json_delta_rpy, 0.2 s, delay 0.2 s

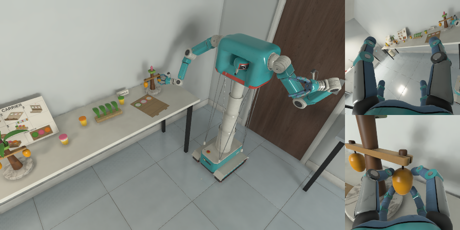R 350 -689 102, 52 -85 -4, -67 -38 -63, 47, tips 0 -31 123, 32 0 123, 0 30 123, -29 0 123. L 188 468 522, 72 -69 -14, -66 -73 21, 126, tips 0 73 123, 73 0 123, 0 -73 123, -73 0 123. Base. Camera 1429 830 1163, -49 -59 -64, -78 63 2

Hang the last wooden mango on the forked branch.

{"right": {"grip": 0.43}}
